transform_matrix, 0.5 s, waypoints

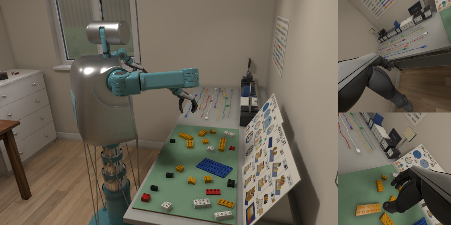R 464 -80 189, 0 1 -100, 96 -27 0, 48, tips 15 15 124, 24 77 126, 6 79 125. L 350 446 276, 0 0 -100, -100 0 0, 96, tips 15 12 123, 21 -106 124, 4 -106 125. Base. Camera -228 -1336 781, 38 84 -39, 90 -43 -3
right matrix: 0.268 0.963 0.003 0.464 0.963 -0.268 0.006 -0.080 0.006 0.001 -1.000 0.189; gripper: 0.048; thumb: 0.015 0.015 0.124; index: 0.024 0.077 0.126; middle: 0.006 0.079 0.125
left matrix: -0.001 -1.000 0.000 0.350 -1.000 0.001 -0.002 0.446 0.002 0.000 -1.000 0.276; gripper: 0.096; thumb: 0.015 0.012 0.123; index: 0.021 -0.106 0.124; middle: 0.004 -0.106 0.125
base: 0.000 0.000 0.000

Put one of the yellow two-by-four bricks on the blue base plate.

right matrix: 0.476 0.880 -0.003 0.424 0.880 -0.476 0.003 -0.178 0.002 -0.004 -1.000 0.063; gripper: 0.046; thumb: 0.015 0.016 0.124; index: 0.024 0.077 0.125; middle: 0.006 0.077 0.125
left matrix: -0.001 -1.000 -0.001 0.350 -1.000 0.001 -0.001 0.446 0.001 0.001 -1.000 0.276
